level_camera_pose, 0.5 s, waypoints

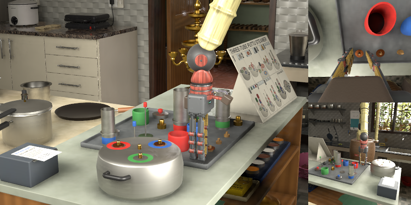R 132 538 1430, 1 100 0, 44 0 90, 44. Base. Camera 571, 0 26 96, 100 1 0
R533634607501600500544500590044 B500500500

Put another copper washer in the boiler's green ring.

R533634607501600500544500590019
